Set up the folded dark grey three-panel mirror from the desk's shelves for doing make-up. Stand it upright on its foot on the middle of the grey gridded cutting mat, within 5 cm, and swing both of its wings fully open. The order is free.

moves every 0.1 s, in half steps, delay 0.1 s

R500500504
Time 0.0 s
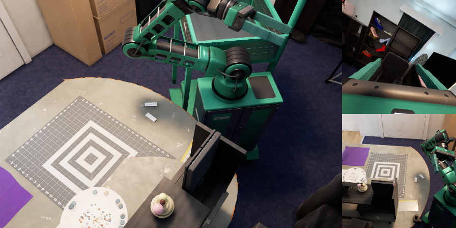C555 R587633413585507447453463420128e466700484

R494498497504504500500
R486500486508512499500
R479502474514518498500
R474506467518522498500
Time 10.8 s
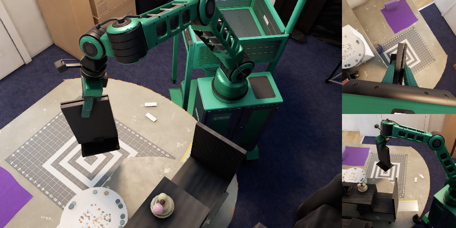C555 R430688383469595493478500598026e520631449

R422558536500526502500
R441582529500520500500
R462596521500514498500
R484606514
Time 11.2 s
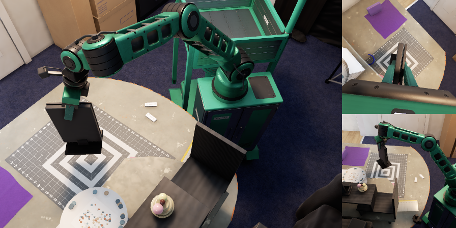C555 R415702388466594499496500600026e509640445

R497608506500502498500
R505598505e465524524
R506584503e471526508
R506562503e469532496
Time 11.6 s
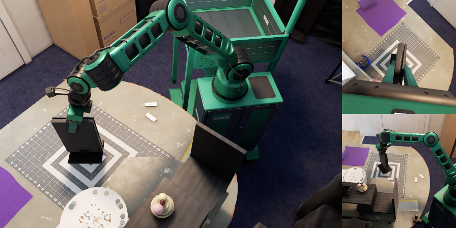C555 R413725389466594500498500600026e500644456

R504542502e471534489
R502520502
R502504504
hold
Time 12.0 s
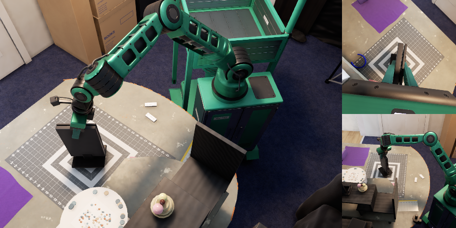C555 R413734389467594500498500600026e495649459

hold
hold
hold
R500496502
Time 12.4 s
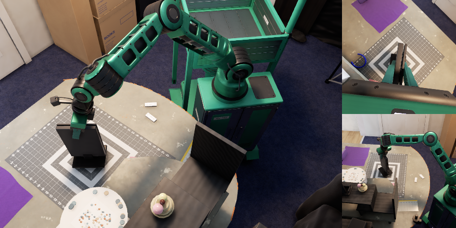C555 R413734389467594500498500600026e495649460

R500500502
R500504504
R502506504
R502506504
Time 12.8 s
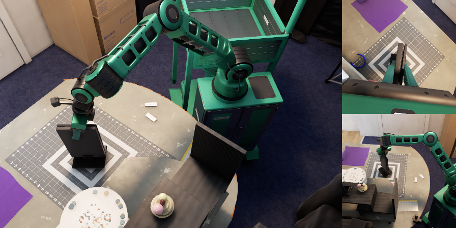C555 R413735389467594500498500600026e494649460

R502504502
R500504504
R500504502
R500506504
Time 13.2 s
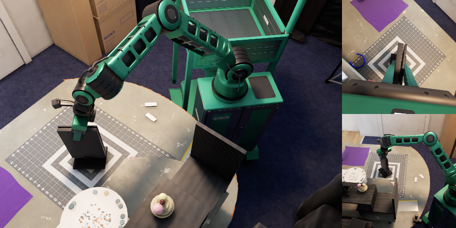C555 R413737389467594500498500600026e494650460

R502506502
R502506504
R502494502
hold
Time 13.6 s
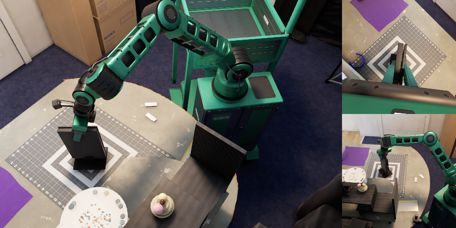C555 R413738389467594499498500600026e493650461

hold
hold
hold
hold
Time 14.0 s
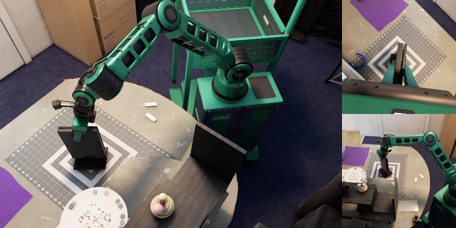C555 R413738389467594500498500600026e493650461

hold
R500496504
hold
hold
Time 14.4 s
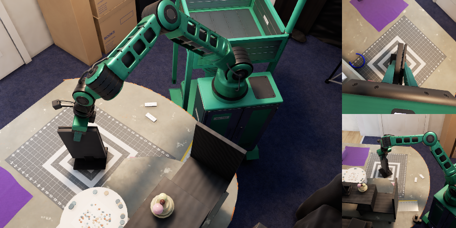C555 R413738389467594500498500600026e493650461

hold
R500500502500500500529
hold
hold
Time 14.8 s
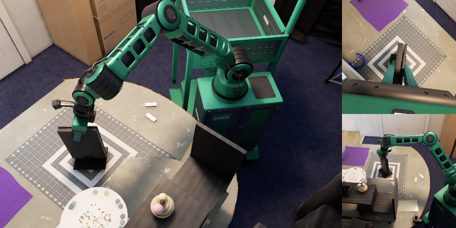C555 R413738389467595499498500600026e493651461

hold
hold
hold
R500496504
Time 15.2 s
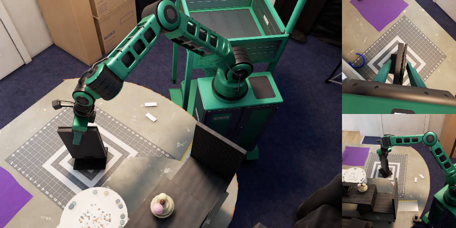C555 R413738389467594500498500600055e493651461

R500474504
R500448504
R500424502500496500500
R500416502500492500496
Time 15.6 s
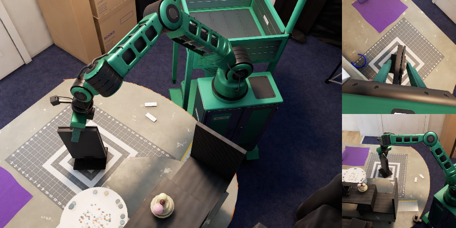C555 R413731389467594500498500600055e494649460

R502444502500482500500
R500478502500472498493
R500498502500466498500
R502500502500464498493e501498506
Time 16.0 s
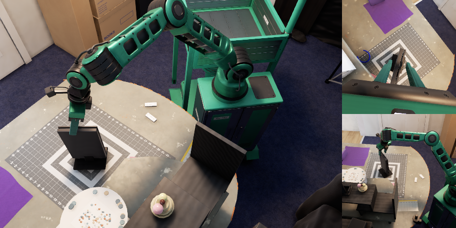C555 R413721389468595495482500598047e498645459

R502498502500462498500
R502500500500464498497
R500500502500464498500
R502500502500464498497
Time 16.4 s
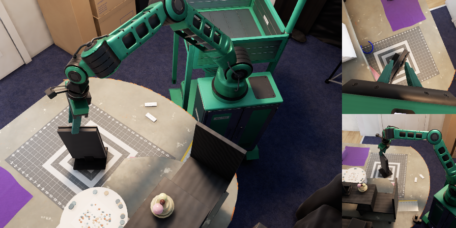C555 R414722388472595487457499590040e499644465

R502500502498464500500
R502500500498464500496
R502498502498462500500
R502500500498464498497
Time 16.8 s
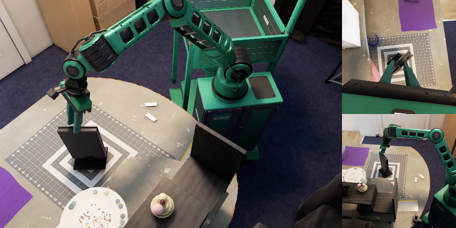C555 R414722388477595480434500575033e498643470

R502500502498464498500
R504500502498464500496
R502498504496464500500
R502498500496464500496
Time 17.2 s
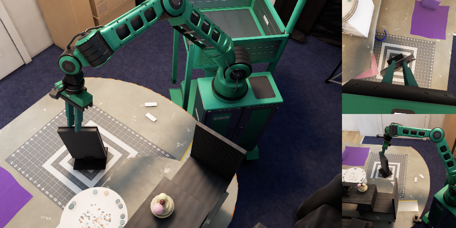C555 R415722388483595473416500555026e497644473

R502500502496464500500
R504498502496464502497
R502500504496464502500e496506482
R504500502496464500496
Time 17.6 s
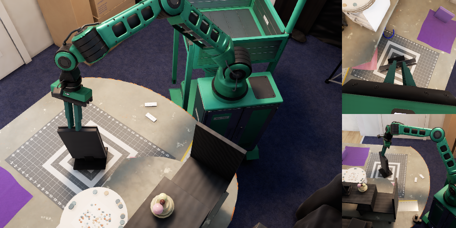C555 R415722387490594468405500531019e496645475

R504498502496466500500
R504498502496468500500
R504498502498472500500
R502500502498478500500
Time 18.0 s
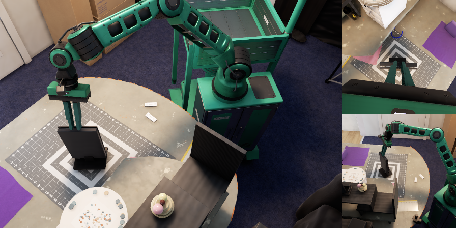C555 R416722387498593464400500506015e495646475

R500500502498488500500
hold
hold
R500498502500500500500
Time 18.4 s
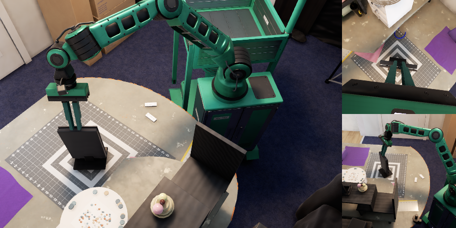C555 R416722387501593463400500498015e495647475

hold
hold
R498504504
R498508502
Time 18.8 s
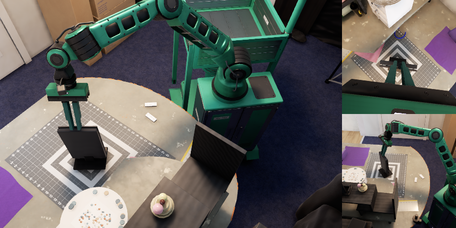C555 R416722387501593463400500498015e495646474

R498510502500498500500
R500510502
R500508504
R500506504
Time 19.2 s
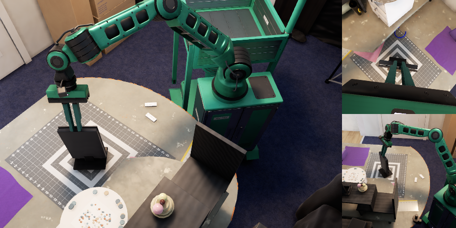C555 R416724387501593464400500497015e494647475

R500498502
R500498502500500500497
R500498502500500500500
hold
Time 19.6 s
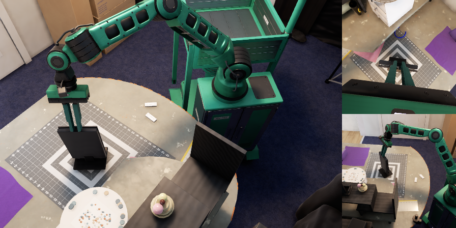C555 R416724387501593464400500497015e494647475

hold
hold
R501500506
R499500510
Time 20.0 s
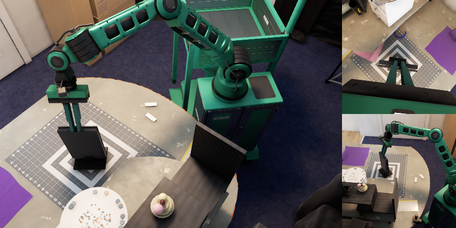C555 R416724387501593464400500497012e494647475

R500500514
R500500516
R500500520
R501500522
